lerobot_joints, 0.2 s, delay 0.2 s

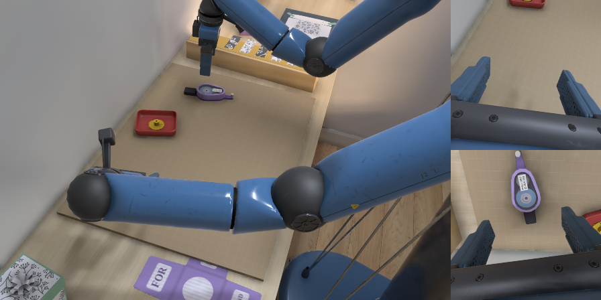R joints 21 27 89 0 -115 -19, 551 -402 951, 2 -1 -100, 4 100 -1, 94. L joints 2 43 49 50 -95 88, 665 69 959, -3 -77 -64, -100 4 0, 94. Torso joints 708. Base. Camera 478 656 1629, 0 -72 -69, -99 -7 7
{"right_j1.pos": 21.5, "right_j2.pos": 27.4, "right_j3.pos": 88.9, "right_j4.pos": -0.3, "right_j5.pos": -114.8, "right_j6.pos": -19.5, "right_grip.pos": 100, "left_j1.pos": 2.4, "left_j2.pos": 42.6, "left_j3.pos": 49.0, "left_j4.pos": 50.1, "left_j5.pos": -94.5, "left_j6.pos": 88.4, "left_grip.pos": 100, "t1.pos": 708.4, "forward.pos": 0.0, "left.pos": 0.0, "turn_left.pos": 0.0}

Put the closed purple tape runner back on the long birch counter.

{"done": true}
